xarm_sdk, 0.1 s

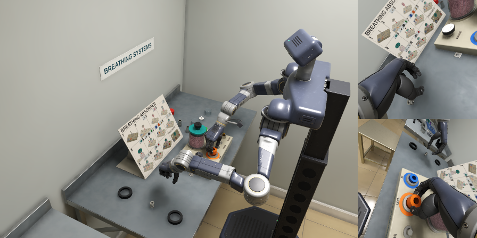R 367 76 910, -1 0 -100, 34 94 0, 31, tips 14 22 124, 23 68 125, 5 69 125, -10 43 56, -22 42 51. L 461 398 928, 0 0 -100, -86 50 0, 29, tips 15 -25 124, 23 -69 125, 6 -69 125, -10 -40 66, -21 -39 60. Base. Camera 23 1275 1928, 35 -75 -56, -90 -44 3
right.set_servo_cartesian([367.4, 76.3, 909.6, -179.9, -0.5, 160.1])
right.set_gripper_position(279)
right.move_thumb(14.1, 22.4, 124.3)
right.move_index(23.5, 68.4, 125.3)
right.move_middle(5.5, 69.3, 125.1)
right.move_ring(-10.5, 43.3, 55.6)
right.move_little(-22.0, 41.8, 51.1)
left.set_servo_cartesian([460.9, 397.8, 928.1, 179.9, 0.1, -120.3])
left.set_gripper_position(258)
left.move_thumb(14.7, -24.8, 123.9)
left.move_index(23.5, -69.0, 125.4)
left.move_middle(6.4, -68.7, 125.2)
left.move_ring(-10.0, -40.2, 65.9)
left.move_little(-21.4, -39.1, 59.6)
base.move(0.0, 0.0, 0.0)

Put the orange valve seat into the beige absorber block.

right.set_servo_cartesian([367.3, 75.9, 907.1, -180.3, 0.8, 160.1])
right.set_gripper_position(147)
right.move_thumb(16.0, 47.4, 117.3)
right.move_index(21.9, 55.9, 121.7)
right.move_middle(5.4, 57.8, 121.2)
right.move_ring(-10.7, 43.7, 55.4)
right.move_little(-21.6, 41.8, 51.1)
left.set_servo_cartesian([460.8, 397.6, 928.2, 179.8, 0.2, -120.3])
left.set_gripper_position(259)
left.move_thumb(14.6, -24.6, 123.9)
left.move_index(23.4, -69.0, 124.7)
left.move_middle(6.4, -69.3, 125.0)
left.move_ring(-10.1, -40.5, 65.8)
left.move_little(-21.1, -39.1, 59.7)
base.move(-0.2, 0.0, 0.0)
